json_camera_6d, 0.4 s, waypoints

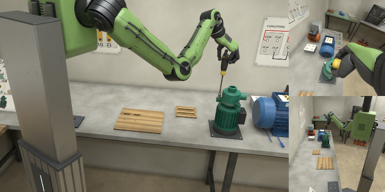R 380 -172 1184, 0 70 72, 92 28 -27, 33, tips 14 23 125, 24 70 125, 7 71 125, -10 42 57. Base. Camera 767, 2 -89 -46
{"arm": {"position": [0.380, -0.172, 1.184], "rotation": [0.390, -0.662, 0.640, 0.921, 0.277, -0.274], "gripper": 0.033, "thumb": [0.014, 0.023, 0.125], "index": [0.024, 0.070, 0.125], "middle": [0.007, 0.071, 0.125], "ring": [-0.010, 0.042, 0.057]}, "base": [0.000, 0.000, 0.000]}

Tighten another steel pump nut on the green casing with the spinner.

{"arm": {"position": [0.380, -0.174, 1.185], "rotation": [-0.314, -0.321, 0.893, 0.945, -0.019, 0.326], "gripper": 0.034, "thumb": [0.015, 0.022, 0.124], "index": [0.024, 0.070, 0.125], "middle": [0.007, 0.071, 0.125], "ring": [-0.010, 0.041, 0.064]}, "base": [0.000, 0.000, 0.000]}
